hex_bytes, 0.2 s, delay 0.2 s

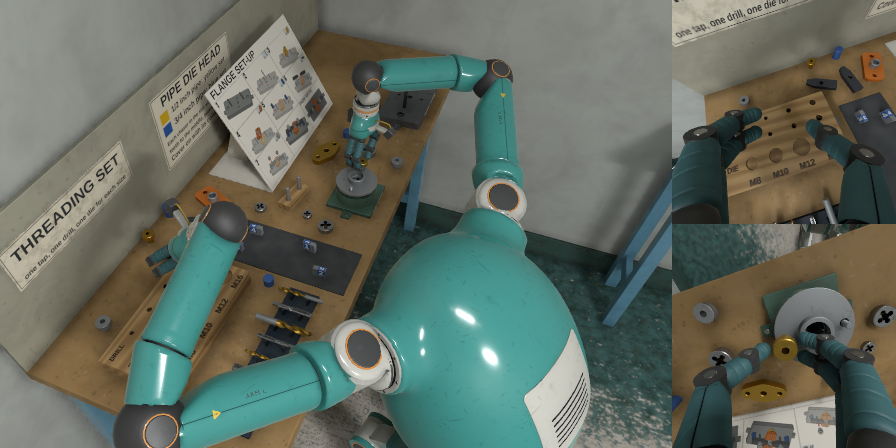R 69 883 1022, -1 100 -1, -58 -1 -82, 30, tips 0 -24 145, 12 23 146, -12 23 147. L -300 779 629, -56 75 35, 66 14 74, 48, tips 0 33 145, 12 -32 146, -12 -32 147. Base. Camera 980, 0 74 67, 100 0 0

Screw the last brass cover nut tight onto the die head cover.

7F48038047FB807285C368008008008008008008008008008008008008008008009E2800800800800800800800800800800800800
